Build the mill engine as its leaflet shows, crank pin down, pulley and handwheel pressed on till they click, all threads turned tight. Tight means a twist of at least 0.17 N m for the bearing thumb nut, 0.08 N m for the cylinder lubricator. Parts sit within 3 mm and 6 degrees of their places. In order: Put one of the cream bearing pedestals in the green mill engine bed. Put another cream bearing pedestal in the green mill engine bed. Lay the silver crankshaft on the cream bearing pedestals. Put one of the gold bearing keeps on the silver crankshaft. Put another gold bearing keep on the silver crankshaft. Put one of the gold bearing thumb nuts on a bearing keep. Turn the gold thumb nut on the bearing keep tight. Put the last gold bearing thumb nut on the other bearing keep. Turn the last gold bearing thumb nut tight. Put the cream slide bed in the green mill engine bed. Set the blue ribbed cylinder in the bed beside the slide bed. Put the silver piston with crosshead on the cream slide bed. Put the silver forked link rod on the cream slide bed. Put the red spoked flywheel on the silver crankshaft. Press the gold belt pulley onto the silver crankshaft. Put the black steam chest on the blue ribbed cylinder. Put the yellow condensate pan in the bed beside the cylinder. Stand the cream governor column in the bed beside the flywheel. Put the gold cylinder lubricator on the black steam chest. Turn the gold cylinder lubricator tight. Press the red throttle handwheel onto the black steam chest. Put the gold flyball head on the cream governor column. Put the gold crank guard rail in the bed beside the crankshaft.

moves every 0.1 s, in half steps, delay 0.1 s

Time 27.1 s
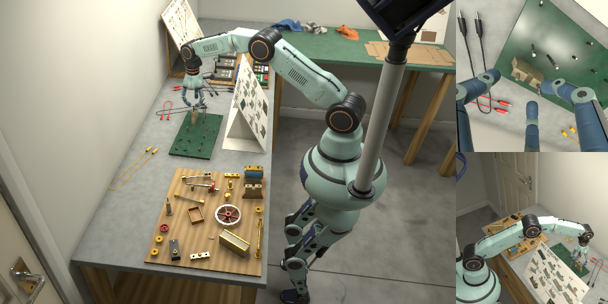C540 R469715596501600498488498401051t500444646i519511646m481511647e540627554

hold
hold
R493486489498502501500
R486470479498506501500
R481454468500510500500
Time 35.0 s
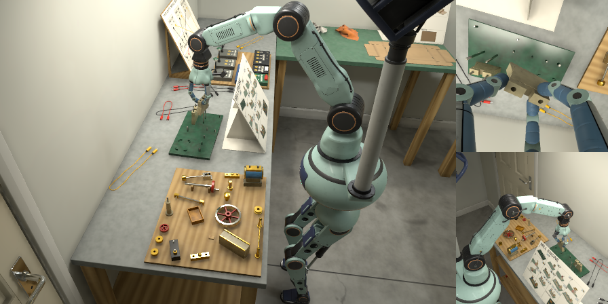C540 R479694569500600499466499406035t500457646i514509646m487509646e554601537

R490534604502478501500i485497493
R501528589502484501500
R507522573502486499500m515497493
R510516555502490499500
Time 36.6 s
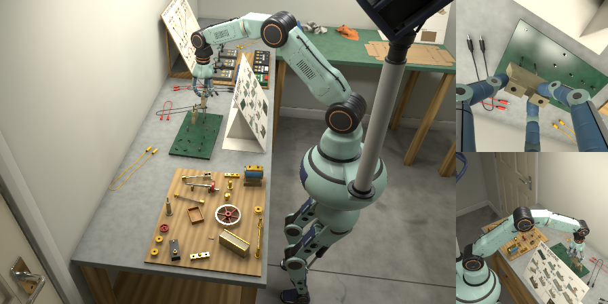C540 R480704594500600497485497401035t500457646i514509646m487509646e549611551

R500504500
R500508500
R500510500
R500510500
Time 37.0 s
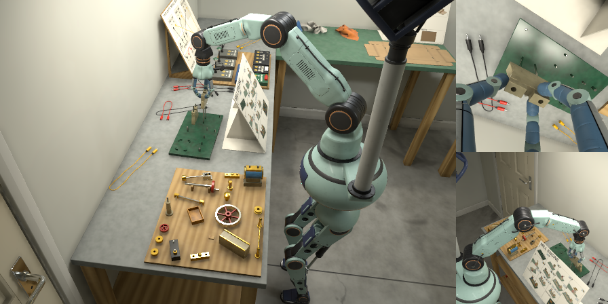C540 R480705594500600497485497401035t500457646i514509646m487509646e549612551

R500510500
R500510500
R500510500
R500510500
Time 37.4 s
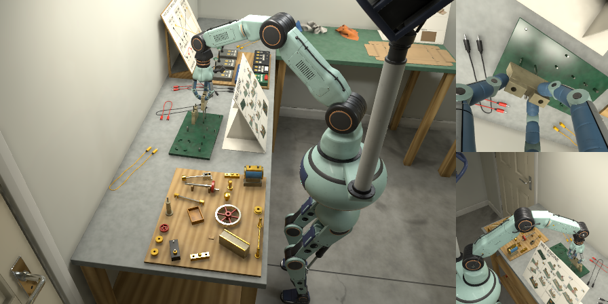C540 R480707594500600497485497401035t500457646i514509646m487509646e548613551

R500510500
R500510500
R500510500
R500510500
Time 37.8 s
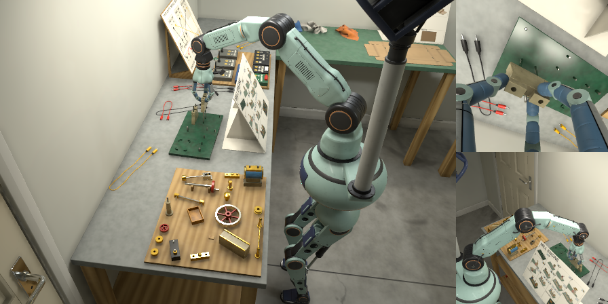C540 R480710594500600497485497401035t500457646i514509646m487509646e548614552

R500510500
R500508500
R500508500
R500510500
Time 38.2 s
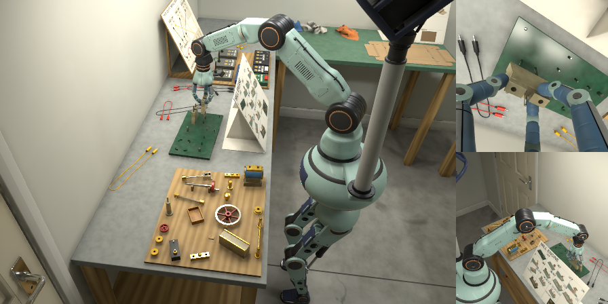C540 R480712594500600497485497401035t500457646i514509646m487509646e547614552

R500510500
R500510500i486497493
R500510500
R500510500i485497493
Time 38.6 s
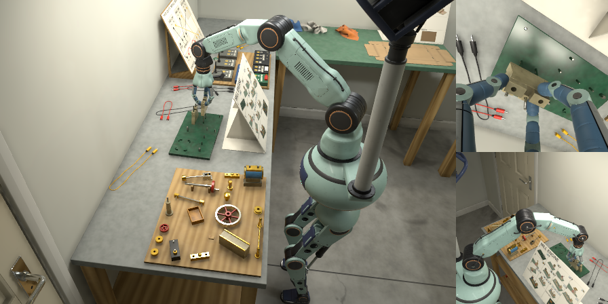C540 R480714594500600497485497401035t500457646i514509646m487509646e547615552

R500510500i485496493
R500510500
R500510500
R500510500
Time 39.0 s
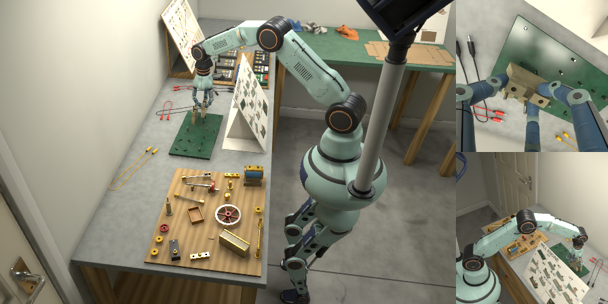C540 R480717594500600497485497401035t500457646i514509646m487509646e546616553

R500510500
R502510499
R502510499
R500508500
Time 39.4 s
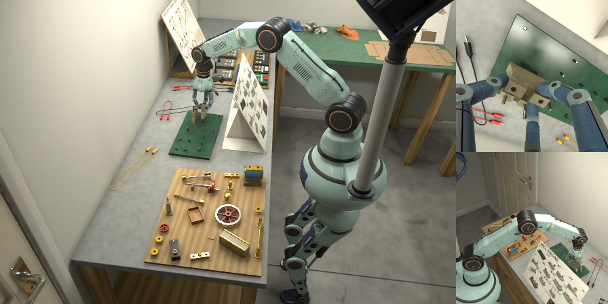C540 R480719594500600497485497401035t500457646i514509646m487509646e546617553

R500510500m515497493
R500510500
R500510500
R500510500
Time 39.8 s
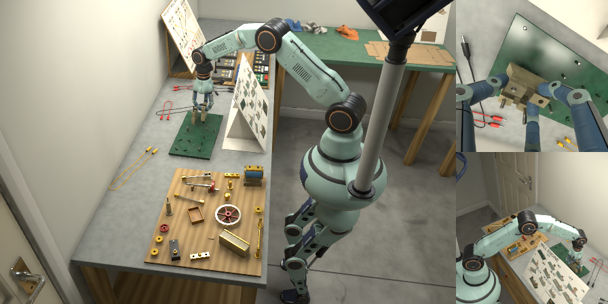C540 R480722594500600497485497401035t500457646i514509646m487509646e545618553

R500510500
R500508500
R500508500
R500510500
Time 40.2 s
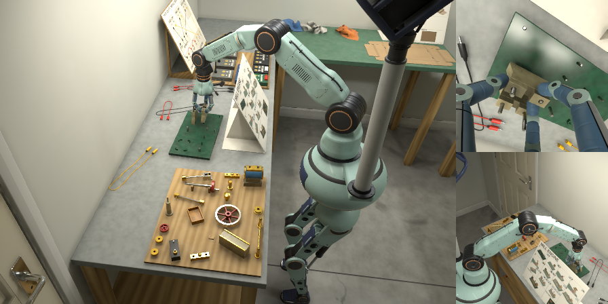C540 R480724594500600497485497401035t500457646i514509646m487509646e544619554

R500510500
R500510500
R500510500
R500510500
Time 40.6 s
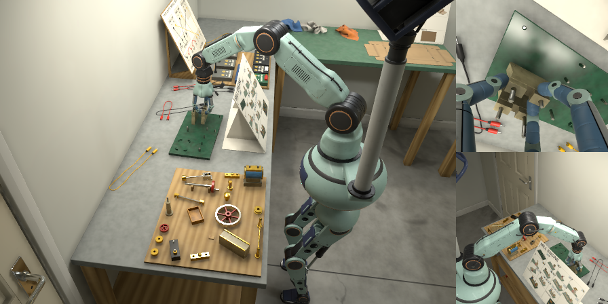C540 R480726594500600497485497401035t500457646i514509646m487509646e544620554

R500510500
R500508500
R500504500
R500502500i486497494
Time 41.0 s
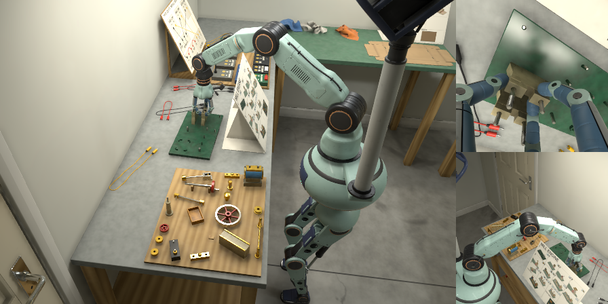C540 R480728594500600497485497401035t500457646i514509646m488509646e543622554

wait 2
Rt500489501i503502500m497502500
hold
Rt500489500
Rt500494499i503502499m497502499
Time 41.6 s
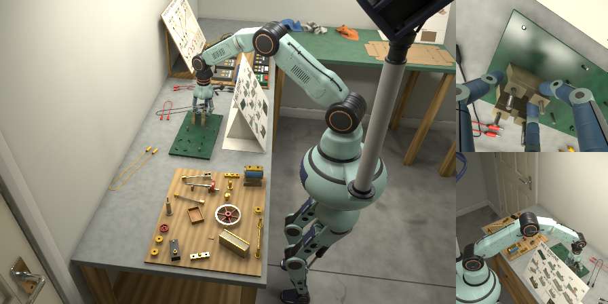C540 R480729594500600497485497401045t500447647i517511646m485510646e543622554

Rt500499500i503502500m497502500
Rt500501500i502501500m496502500
Rm495503501
Rt500501500m494502502
Rm492503502
Rm492502502
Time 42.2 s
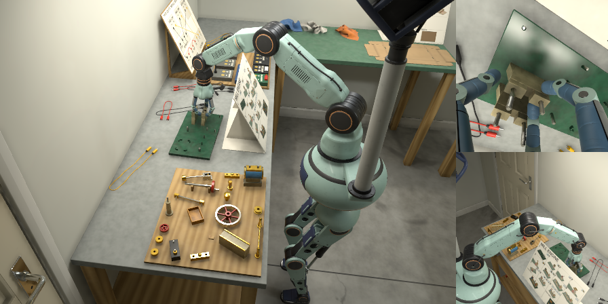C540 R480729594500600497485497401050t500445646i519512646m483512646e543622554

Rm492501502
hold
R498500501m493500502
R498488501m493499502
R498472501m494499501
R498458499m500499500
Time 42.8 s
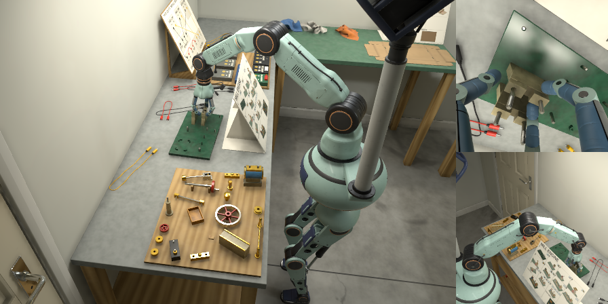C540 R480726594500600497485497401053t500446646i519512646m477513648e544620554

R500448500m505499498
R500446500m508500498
R502456499m505500498
R500474500t500499500i500499501m501499500
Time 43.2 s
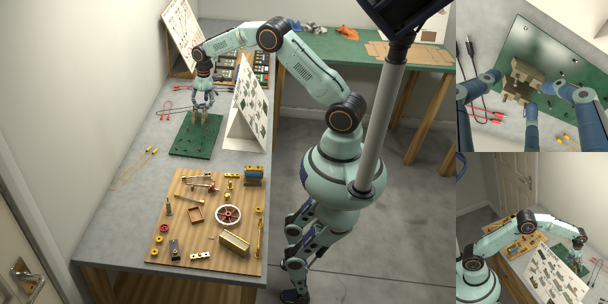C540 R480717594500600498485498401051t500446646i519512646m480512647e546616553

Rm498499500
hold
Rt500499500
R497498497t500507501i499499500m501499501
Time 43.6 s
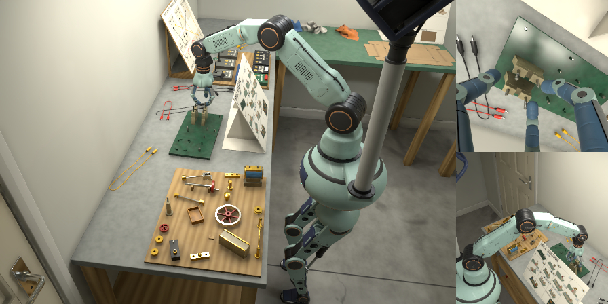C540 R480714594500600497485498401051t500445646i519512647m481511646e547615552

R488492487500496500500t500513501
R478486471501490502500t500512500m501499500
R472484449501484502500t500512500
R471486429501478502500t500513500
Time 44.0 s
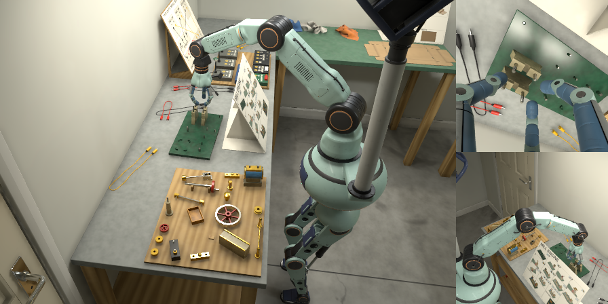C540 R477712589499600498490498401041t500457647i518511647m482511647e546614549

R475488407501470504500t500513500
R484494391501462504500t500513499
R491498380501454504500t500502499i498499499m502499499
R497504379502450506500t500504498i493496497m507496497
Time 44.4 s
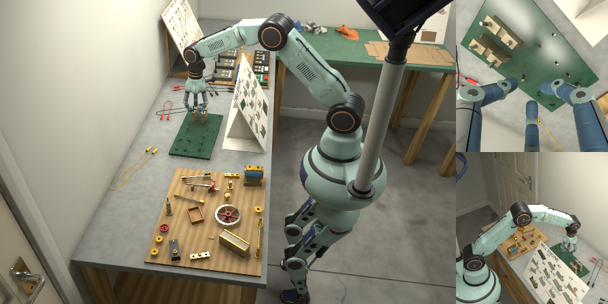C540 R472710571498600498511499401031t500472647i518511647m482510646e546609540

R502508375503446505500t500505500i501500500m499500500
R509510376503444505500t500503501i502501501m498501501
R514512374503442505500t500503501
R519514377505442505500t500501499i498499499m502499499
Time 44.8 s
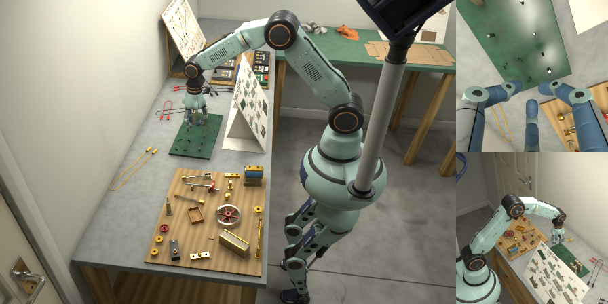C540 R473711544494600499549502413026t500477646i517510646m483509646e549603527

R524518380505444505500t500506498i492496497m508496497
R529520381505444505500t500501500i501501500m499501500
R532520380505446505500t500500501
R539522382505448505500m495503502
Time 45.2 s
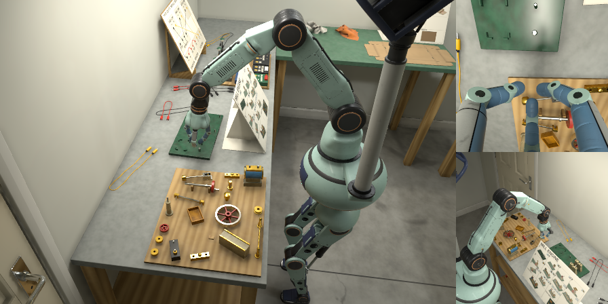C540 R478715517490600501581508442018t500480645i513508645m487508645e552598515

R544522391505454503500
R548524400504462501500
R549522421504470501500
R548518440502478501500
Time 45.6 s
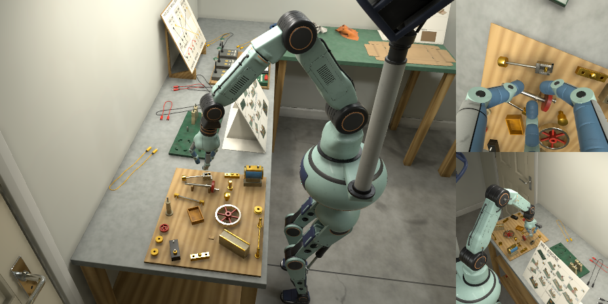C540 R488720493487599502596513475026t500479647i518511646m482511646e556596505

R543514458501484502500
R533512475500490500500
R518506489
hold
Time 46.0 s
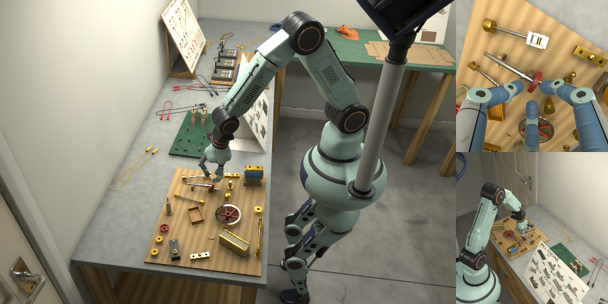C540 R497723483486599502598514488026t500479647i518511646m482511646e559594500

hold
hold
R500514500
R501528498
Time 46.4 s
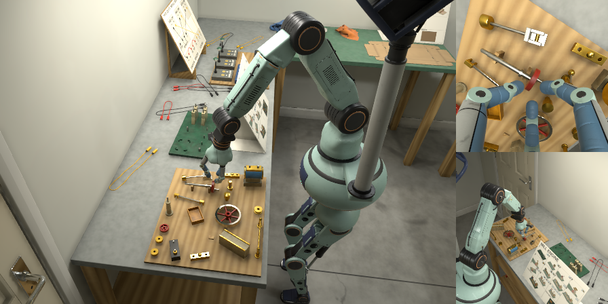C540 R497723483486599502598514488026t500479647i518511646m482511646e559594500

R499534498
R500534500
R500530500
R500522500
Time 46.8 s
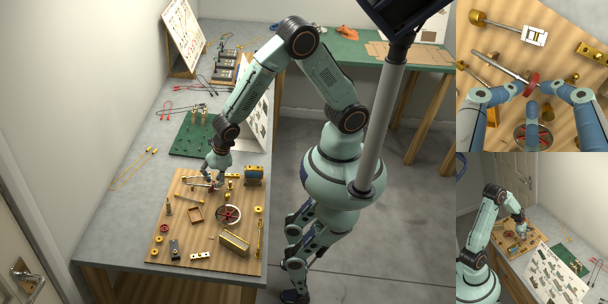C540 R498730483487599502598513488026t500479647i518511646m482511646e554598499

R500514500
hold
hold
hold
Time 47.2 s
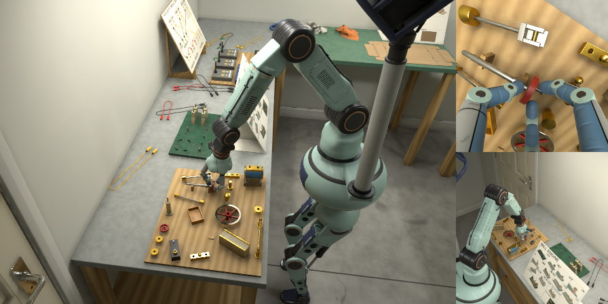C540 R497733483486599502598514488026t500479647i518511646m482511646e553599498

Rt500505500i497498500m504498500
hold
Rt500505500i497498500m504497500
Rt500505500i496498500m504497500
Rt500501500i497498500m504497500
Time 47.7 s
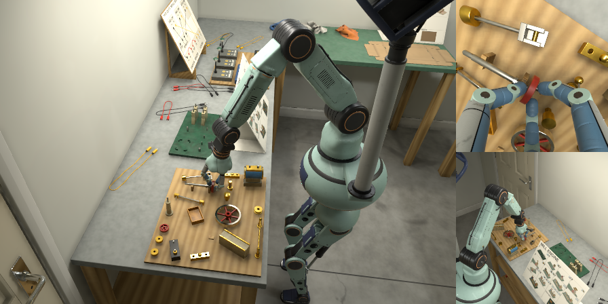C540 R497733483486599502598514488018t500483647i515509646m486508647e553599498

Rt500499500i496498501
Rt500505498i497498498m505497497
Rt500512495i489494493m512493493
Rt500518491i483490488m518489488
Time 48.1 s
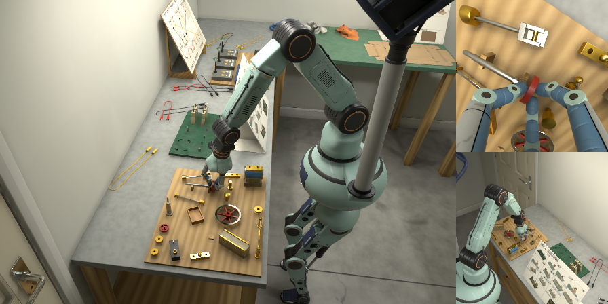C540 R497733483486599502598514488009t500485647i509507645m492506645e553599498

Rt500518491i484490489m517489488
Rt500518490
hold
Rt500517491
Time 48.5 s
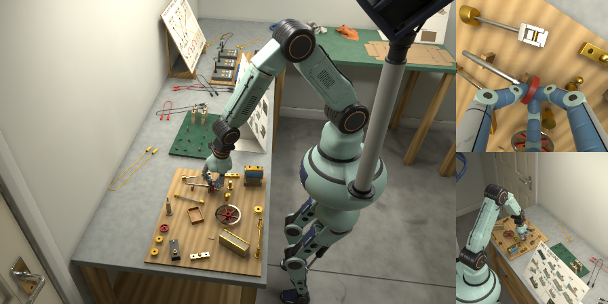C540 R497733483486599502598514488005t500486646i506506643m495506644e553599498

hold
hold
R500480500
R498462501500502500500
R481458507498514501500
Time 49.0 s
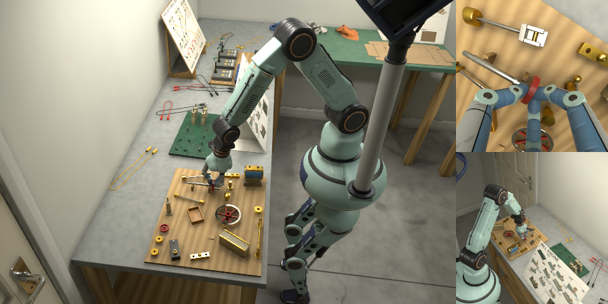C540 R497731483486599502598514488005t500486646i506507643m495507644e554599498

R463464516494532502500
R452470529492552500500
R449476540490566501500
R455478549490574501500
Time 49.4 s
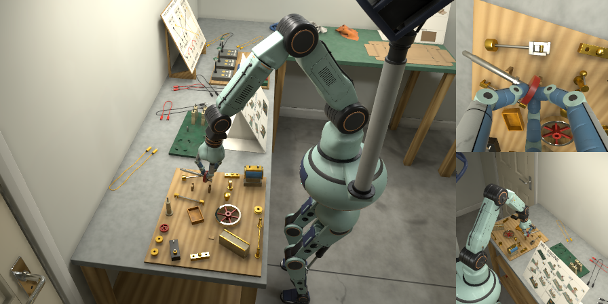C540 R489723487487599501590513459005t500486646i506507643m495507644e555597501

R464476553490578503500i488490491
R474478552490578503500
R480478551490576501500m513489490
R484480550490576501500
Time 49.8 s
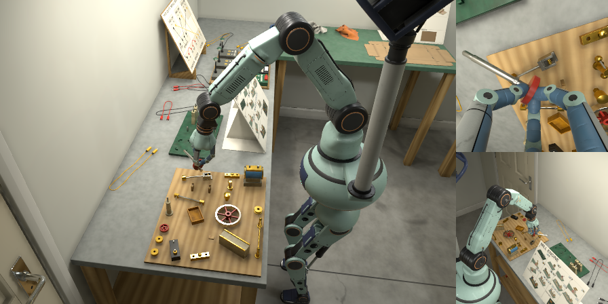C540 R482719498487599501552508415005t500486646i506507643m495507644e554597507

R488482549490576503500
R490482548490576503500
R492482550490578503500
R494484547490576501500
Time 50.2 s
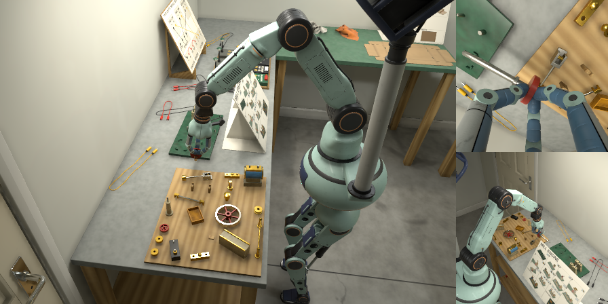C540 R479715509486599501495501400005t500486646i506507643m495507644e554596511

R495486545490576501500
R498486546490578503500
R499486544490576503500
R499486544488576501500
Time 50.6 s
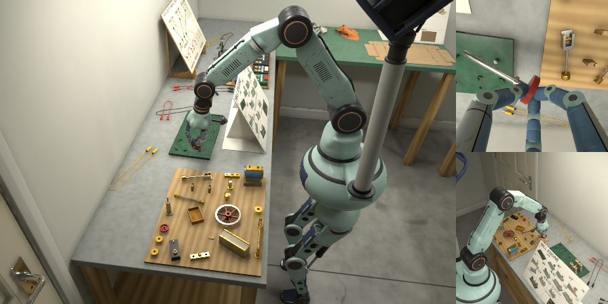C540 R478712519486599502441493420005t500486646i506507643m495507644e555596516

R499486544488576501500
R501488543490576503500
R503488543490576501500
R503488543490576501500
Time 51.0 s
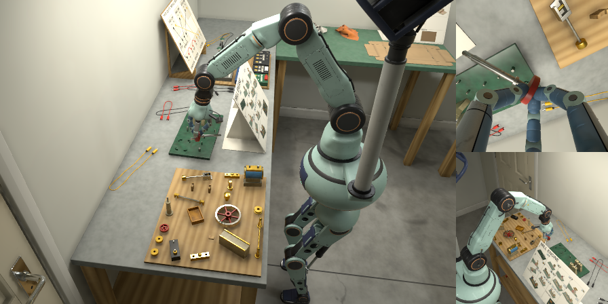C540 R478709529486599502407487466005t500486646i506507643m495507644e557595519

R501490543490578501500
R501490543490578503500
R503490543490578503500
R505490544488578501500
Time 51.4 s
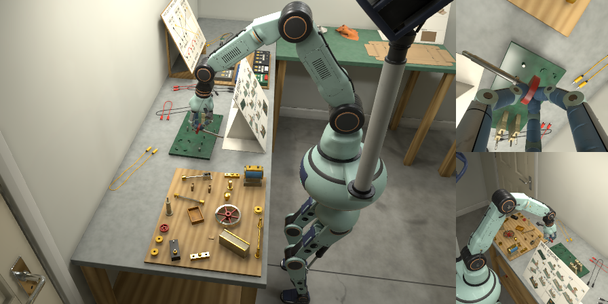C540 R479706539486599502406486532005t500486646i506507643m495507644e558595524

R505492544488578501500
R503492545490578501500
R503492545490578503500
R505492544490576503500
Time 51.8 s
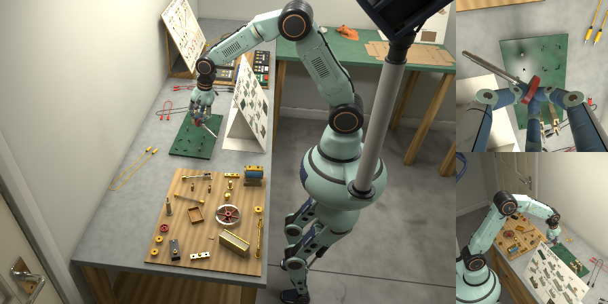C540 R479705548486599502435489575005t500486646i506507643m495507644e558595527

R506492546490576503500
R506494548488578501500
R508496545488578501500
R506498548490578503500
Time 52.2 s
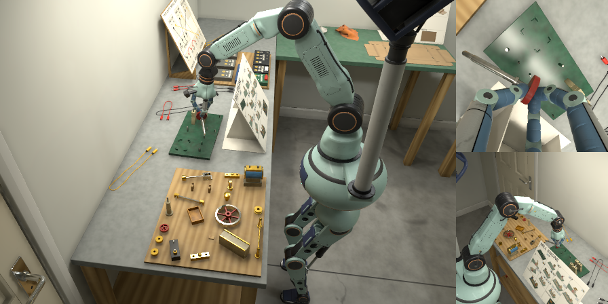C540 R481704559486599502496497600005t500486646i506507643m495507644e558595532

R506498548490576503500
R509498549490576503500
R509500551490576501500
R507504552488576501500
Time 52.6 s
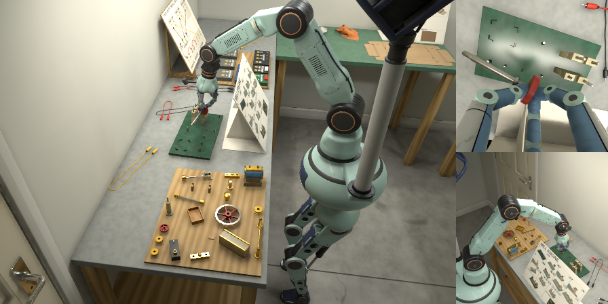C540 R482704570487599502552505585005t500486646i506507643m495507644e558597536

R508508554490578503500
R509510558490578503500
R511516557490576503500
R509524558490574503500
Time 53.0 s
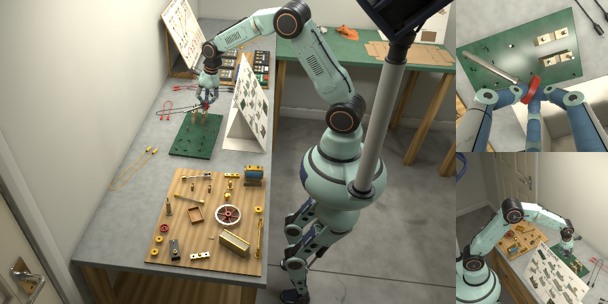C540 R484706581487599502587511548005t500486646i506507643m495507644e557599541

R508530554490570503500
R505536544492560502500
R503538534494550502500
R502534524496538501500
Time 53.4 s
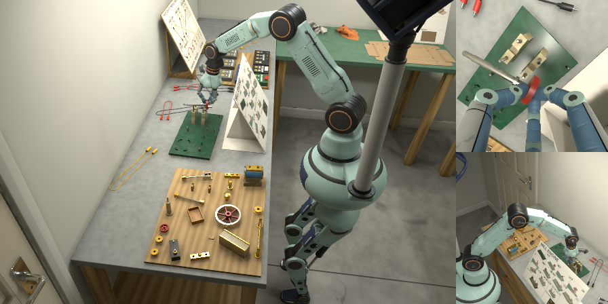C540 R485713592487599502599513500005t500486646i506507643m495507644e555604548

R500526515496526501500
R500516506499514502500
R501504502
hold
